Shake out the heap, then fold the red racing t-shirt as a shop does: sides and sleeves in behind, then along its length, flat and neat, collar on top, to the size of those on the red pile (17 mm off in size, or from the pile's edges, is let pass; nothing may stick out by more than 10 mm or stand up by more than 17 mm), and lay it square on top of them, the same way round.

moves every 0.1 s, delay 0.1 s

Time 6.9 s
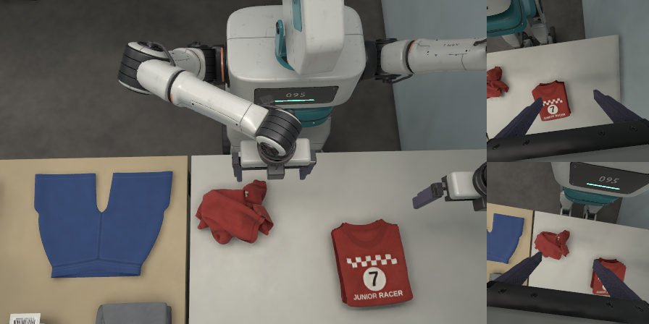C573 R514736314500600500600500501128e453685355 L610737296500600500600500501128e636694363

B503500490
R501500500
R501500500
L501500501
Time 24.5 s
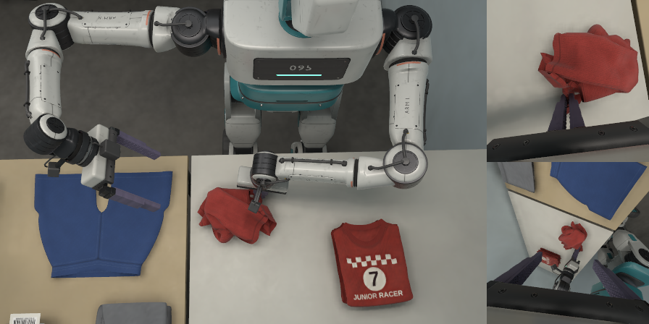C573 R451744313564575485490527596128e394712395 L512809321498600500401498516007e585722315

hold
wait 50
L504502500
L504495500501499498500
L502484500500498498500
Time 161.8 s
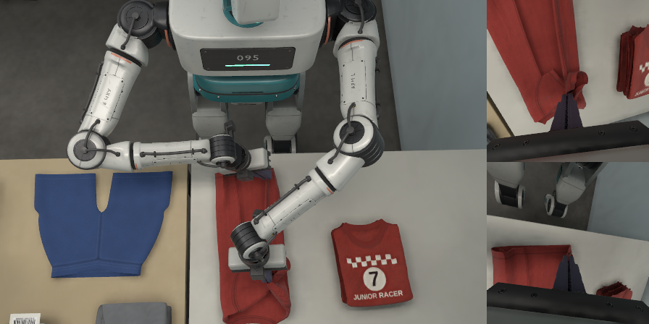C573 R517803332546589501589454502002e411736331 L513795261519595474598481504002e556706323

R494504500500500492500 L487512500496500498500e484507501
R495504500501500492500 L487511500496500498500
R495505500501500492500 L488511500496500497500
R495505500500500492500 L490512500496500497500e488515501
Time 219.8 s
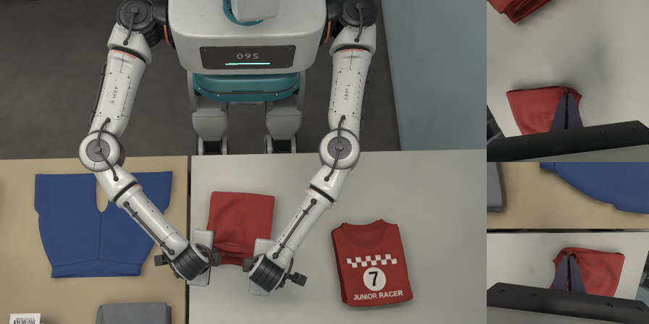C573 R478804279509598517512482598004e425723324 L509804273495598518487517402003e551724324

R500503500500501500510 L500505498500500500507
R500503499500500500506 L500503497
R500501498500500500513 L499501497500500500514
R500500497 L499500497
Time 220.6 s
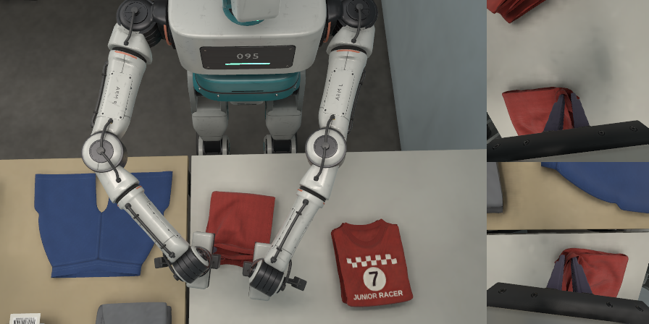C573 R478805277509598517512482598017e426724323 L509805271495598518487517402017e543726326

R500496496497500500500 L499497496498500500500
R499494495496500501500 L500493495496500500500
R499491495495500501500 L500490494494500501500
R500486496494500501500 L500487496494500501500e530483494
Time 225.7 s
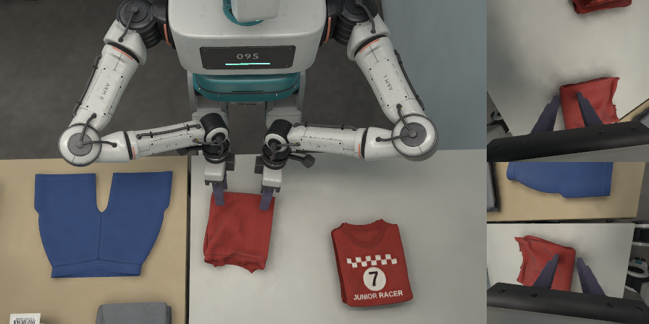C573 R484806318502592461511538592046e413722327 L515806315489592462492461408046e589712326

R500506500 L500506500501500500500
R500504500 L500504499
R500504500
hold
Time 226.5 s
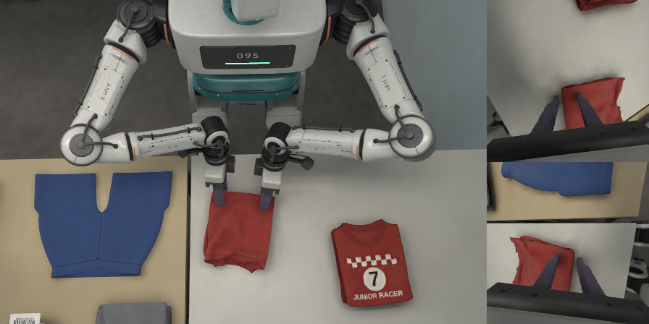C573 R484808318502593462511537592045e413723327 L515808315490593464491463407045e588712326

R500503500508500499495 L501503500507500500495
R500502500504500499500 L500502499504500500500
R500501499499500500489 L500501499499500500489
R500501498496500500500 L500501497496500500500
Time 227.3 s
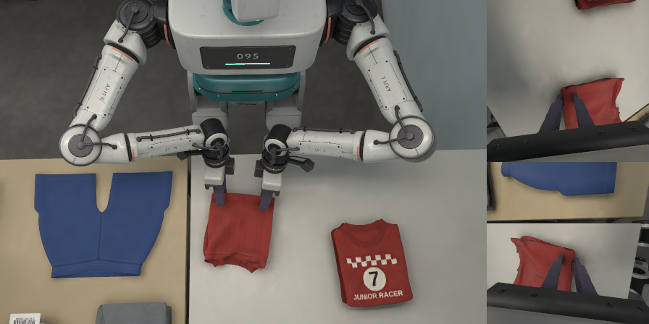C573 R484808317503591459511541591023e413723327 L515808313489591460492459409023e588713326

R500500496491500501493e509507498 L500500496491499501494
R499500497489501501500e510509497 L500500496489500501500
R499500497488501501494 L499500497488500501494
R500501497492500501500 L499500497492500501500
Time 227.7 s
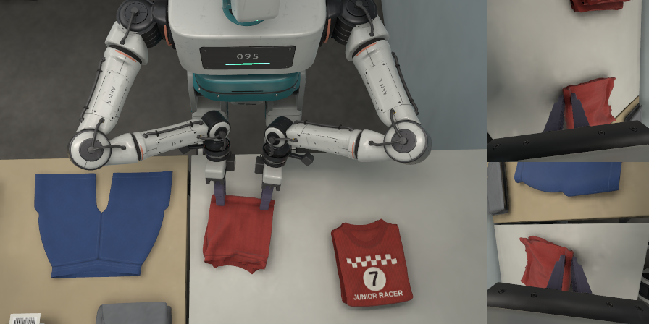C573 R484808315501583444511555583012e418727326 L514808312487583446493445417012e586718326

R500501497 L500501497
hold
L500501500
R499501500 L500501500
R499501500500500500496 L500501500500500500496
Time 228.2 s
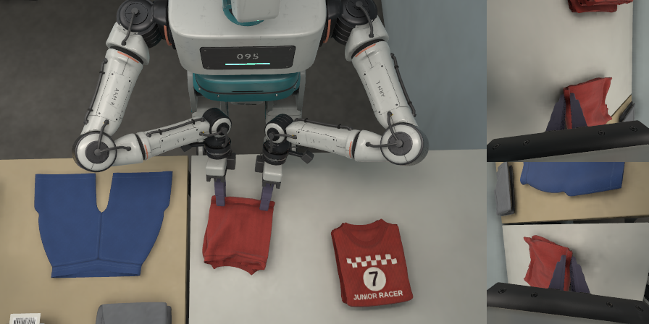C573 R484808314501582442511557581012e418727326 L514808311487582444493443418012e586719326

R500501499
R500501499
L500501499
hold
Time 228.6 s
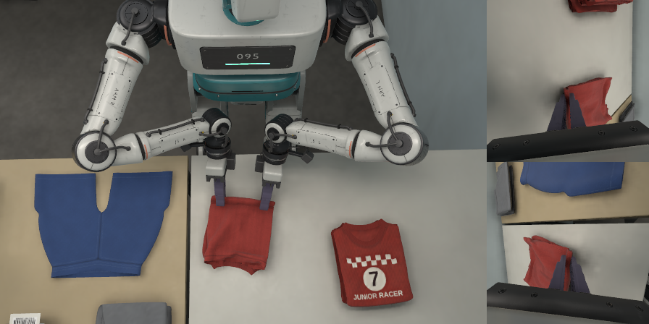C573 R484808314501582442511557581010e418727326 L514809311487582444493443418009e586719326

hold
R500501500500500500495 L500501500500500500495
R500501500500500500495 L500501500500500500495
hold
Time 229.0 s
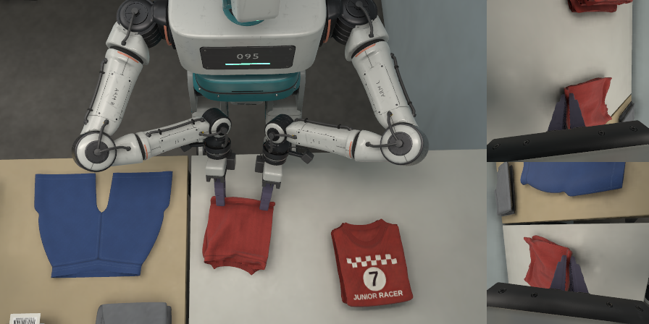C573 R484808314501581442511558581008e418727326 L514808311487581443493442419008e586719326

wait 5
R500498499501500500500 L500498500501500500500
R500494499502500500500 L500493499502500499500
R500489498504500500500 L499488498503500499500e500484499
R499484498504500500500 L499484497504500500500
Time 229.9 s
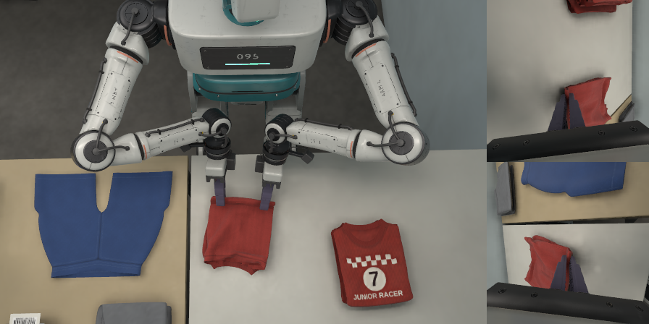C573 R484807314501583444511556582008e417725326 L514806311488583445493444417008e586715326

R499480497505500500500 L500481497505500500500
R500478496506500499500 L500479496506500499500
R500478495507500499500 L500478496507500499500
R499478495507500499500 L499478495508500499500
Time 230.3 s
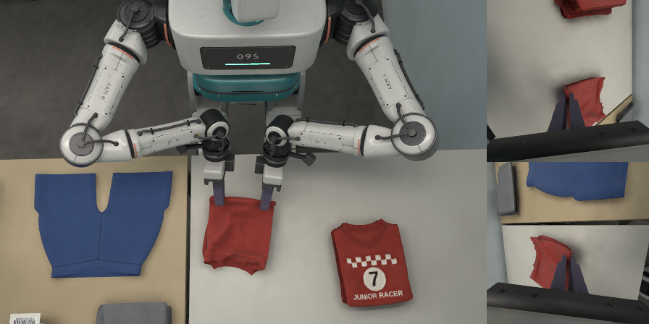C573 R484798312502587451511548587008e412717327 L514798309488587452492451413008e589706327

R499478495507500500500e491479504 L499478494508500499500e503489504
R499478494507500500500 L500478494508500499500e504481505
R500479494508500499500 L500478495507500500500e503477506
R500479496508500499500 L500478496507500499500
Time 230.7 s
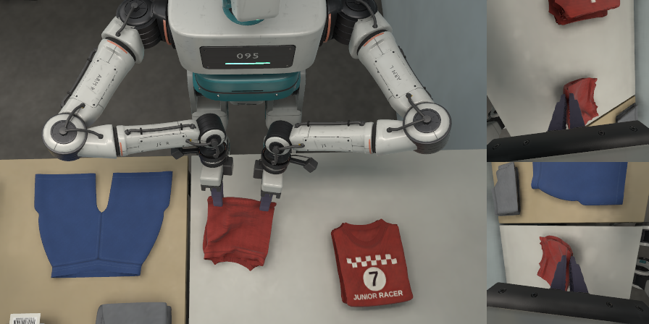C573 R483788310502592462511538592008e408709329 L514788307489592463492462408008e591697330

R500477496508500499500 L500478496508500499500
R500477497508500499500 L500478497508500499500
R500478499507499499500 L500477499507500499500
R499478500506499500500 L500476500507501499500
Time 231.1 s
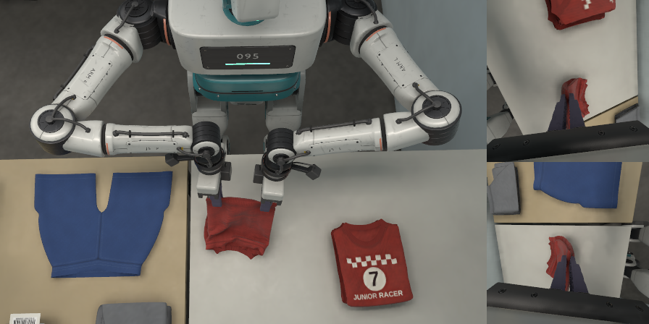C573 R483778309504596473511526596008e406704331 L514778305491596474491473404008e592692331

R499477500506500500500 L500477500507500499500
R500477500507500499500 L500477500507500499500
R500477500507500499500e501488502 L500477500506500499500e498490503
R500476500506500500500 L500477500506500500500e497490503
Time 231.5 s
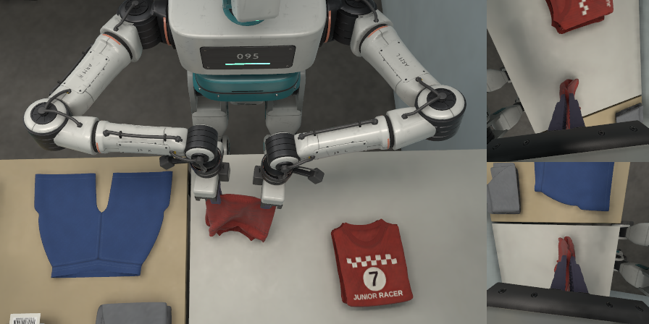C573 R483767309505598483511516598008e405699332 L514767305492598484490484402008e592689332

R501476500506499500500 L500476501506500500500
R500477500506499500500 L500476501506500499500
R500477501505499500500 L501477501505499499500
R501477502503498500500 L501477503504497500500
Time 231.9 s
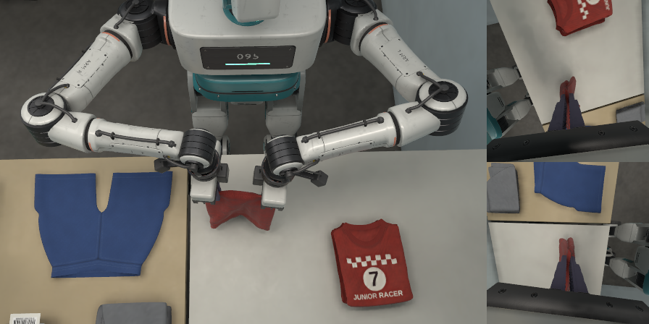C573 R483757309506600492510507599008e407695332 L514756306492599493490492401007e591685333

R502476503503497500500 L502477505503497500500
R503477503504497500500 L503477506503497499500
R503479503503497500500 L503480506503498499500
R502482503502498499500 L502483506503498500500e500491504
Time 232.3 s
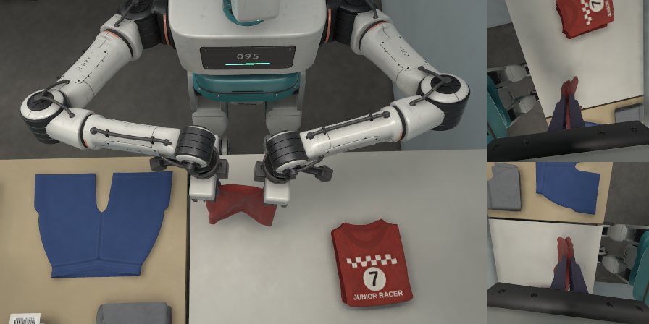C573 R484746310506600497506502600008e409692332 L515746308493600497495497400007e590682335

R501487502502499499500 L502487505502498500500
R501491501502499500500 L502491503
R501495500 L501496501501500500500
hold
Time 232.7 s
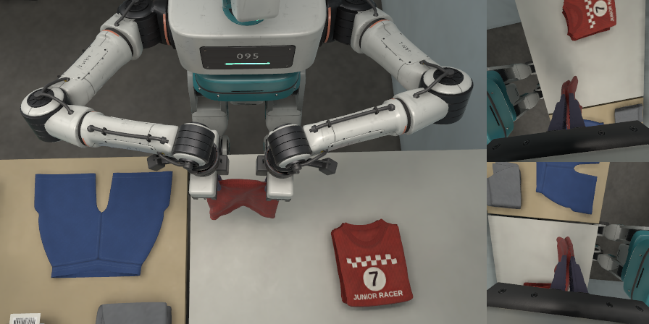C573 R485741311507600500503500600008e410690332 L516741310493600500496499400007e591680336

L500500501
hold
hold
hold
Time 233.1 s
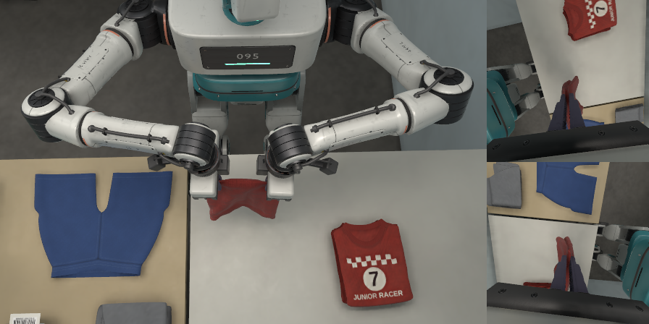C573 R485740311507600500504500600008e410690332 L516741310493600500496500400007e591680336

hold
hold
hold
hold
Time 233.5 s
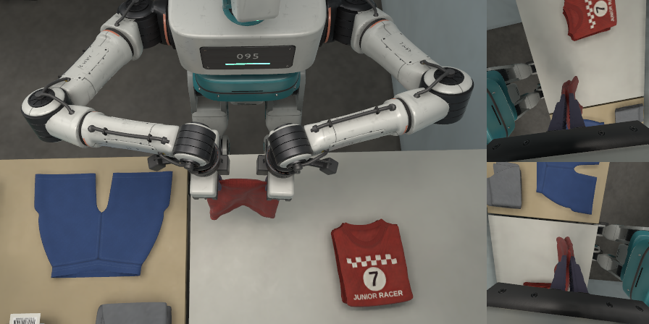C573 R485741311507600500504500600008e410690332 L516741310493600500496500400007e591680336

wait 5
B499500497
B497500488
R500500501 B495500476
R499500501 B493500465
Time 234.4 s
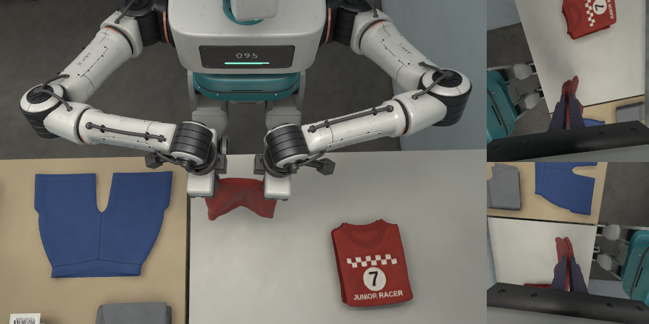C573 R481741313507600500507500600008e407690337 L512741311493600500493500400007e588680334

L499500500 B490500455
L499500500 B488501445
R499500501 L499499501 B487501438
B486501432
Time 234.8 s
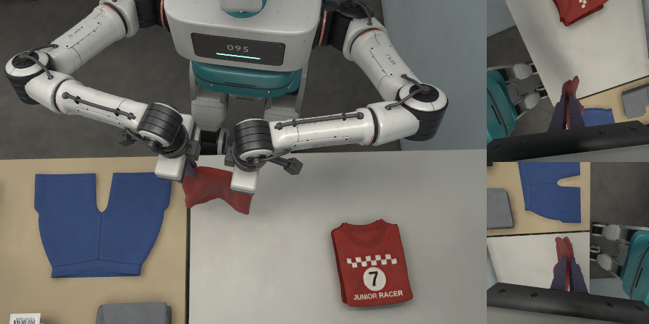C573 R466741323507600499523500597008e396690359 L495741316493600502476500403007e574680326

L499500500 B484501428
B484501425
R500499501 B484501424
B484501426
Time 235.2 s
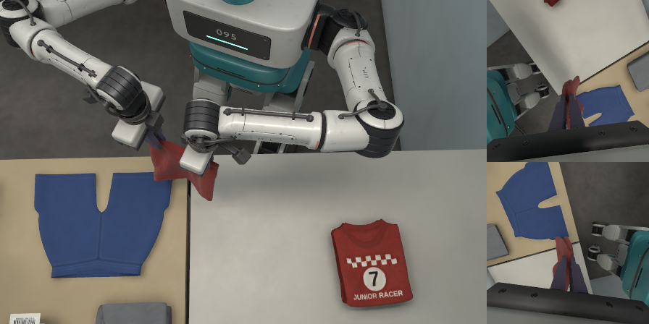C573 R447741341506600497545500589008e388690392 L474741327494600503455500411007e553680319

B485501429
B486501434
B487501441
B489501449
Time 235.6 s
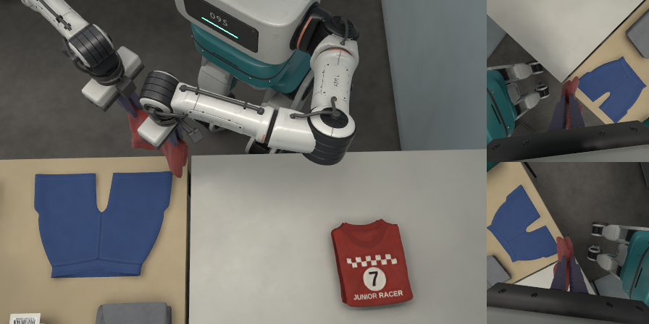C573 R434741360506600496562500578008e387690422 L458741341495600504437500422007e533680317

B491500459
R500500499 L501500499 B494500469
R500500499 B496500480
hold
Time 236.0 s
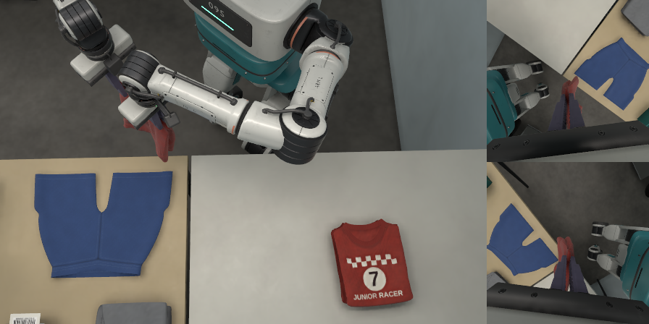C573 R429741371505600495570500571008e389690437 L451741349495600505430500429007e524680317

R501500499 L501500499 B494500499
B484500500
B471500500
B460500500
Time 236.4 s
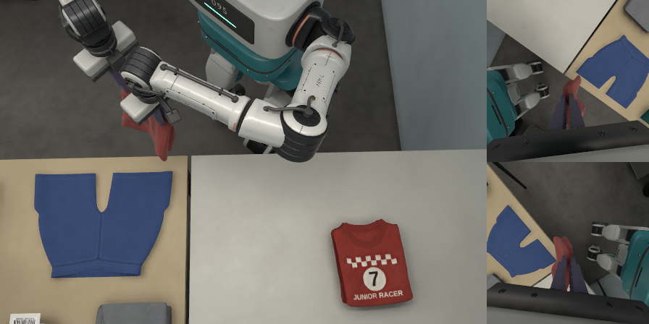C573 R433741375505600496570499571008e393690442 L455741354495600505430500429007e528680322

B451500499
B444500499
B439500499
B437500499
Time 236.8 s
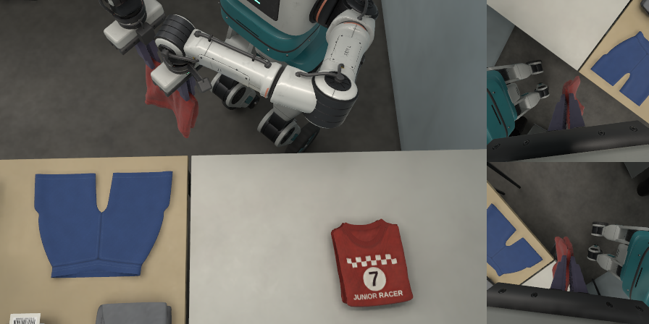C573 R450741394505600496570499571008e410690460 L472741372495600505429500429007e544680340

B438500499
B442500499
B448500499
B455500500
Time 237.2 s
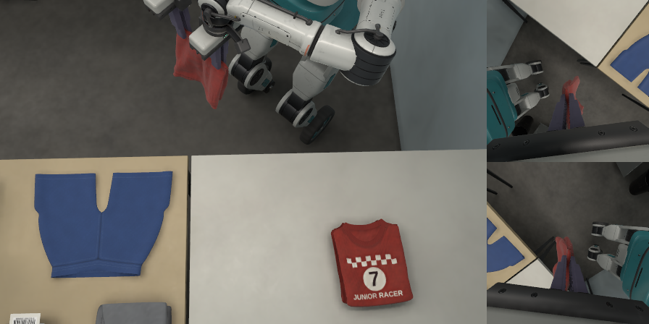C573 R467740414505600495571500571008e427690480 L489741392495600505429500429007e562680360

B465500500
B476500500
B489500500
B497500503
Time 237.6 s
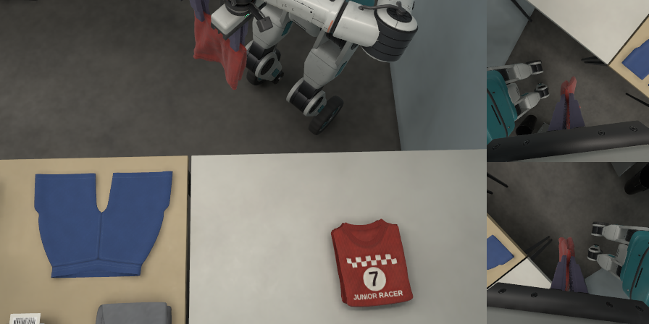C573 R475740422505600495571500571008e435690489 L497740401495600505429499429007e569680368

B499500511
B496500523
R502499500 B493500534
L502499500 B490500544
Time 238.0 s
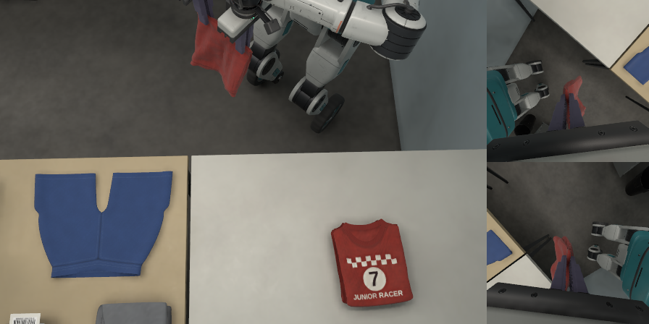C573 R480741418506600496566499575008e436690482 L503741398495600505434500425007e578680370

B488500553
B487499561
R501500500 B486499568
L500500500500499500500 B485499572
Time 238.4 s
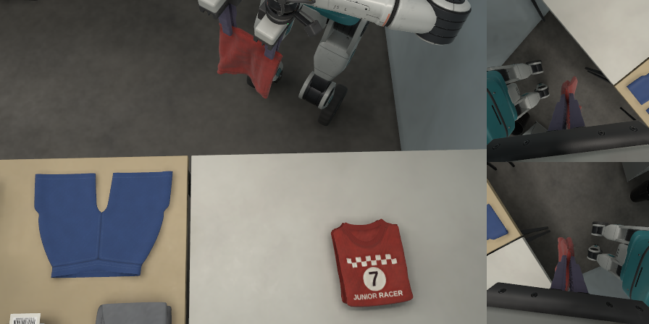C573 R497741409506600497551499586008e442690464 L524741394494600504449500414007e602680381

B485499574
R500500500499499500500 L501500500 B485499576
B485499575
B485499573
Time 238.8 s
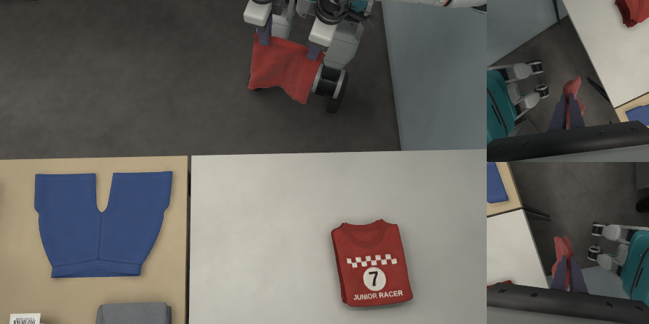C573 R520741403507600498529500596008e454690443 L550741394493600502471500404007e629680399

B486499569
B488499563
B489499555
B490499547
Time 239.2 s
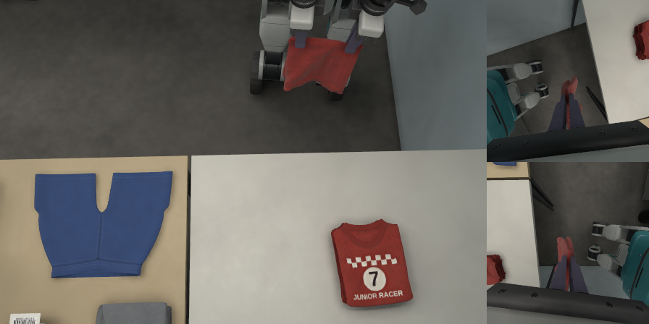C573 R541741402507600499509500600008e467690428 L571741399493600501491500400007e648680420

L499500500 B492500538
B495500527
R499500500 L499500499 B497500515
hold
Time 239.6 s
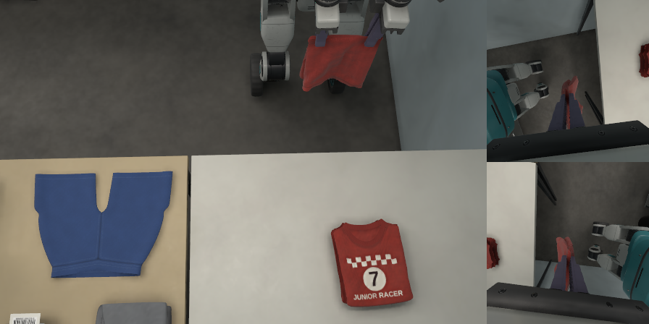C573 R549741403507600500501500600008e474690422 L580741403493600500500500400007e654680430

hold
hold
L500500500
hold
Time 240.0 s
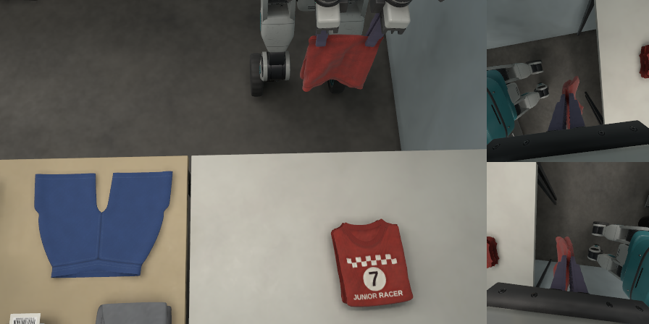C573 R549741403507600500501500600008e474690423 L580741402493600500499500400007e654680430

hold
hold
hold
hold
